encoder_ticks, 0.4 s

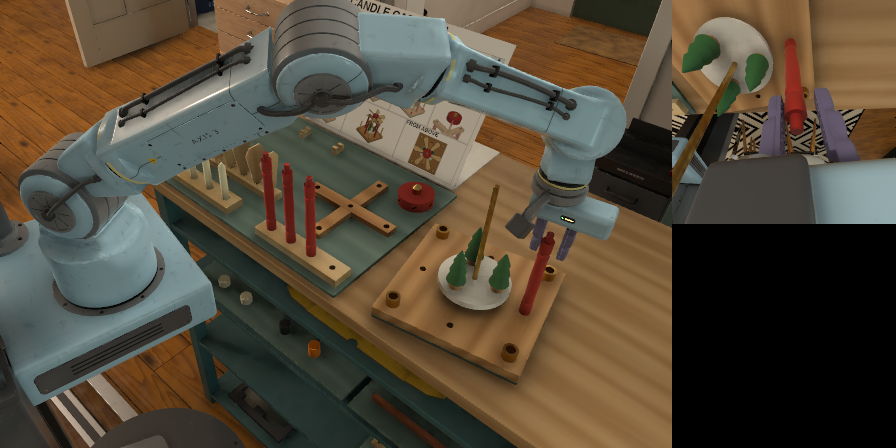R joints 51 52 26 66 -44 79 -69, 560 -404 166, -1 0 -100, 36 -93 0, 26. Torso joints 585. Base. Camera -30 -710 710, 45 61 -65, 81 -59 1
2631,2645,2339,2799,1544,2942,1262,26,585,0,0,2048

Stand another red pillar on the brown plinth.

2648,2581,2362,2832,1537,2985,1252,34,586,0,0,2048
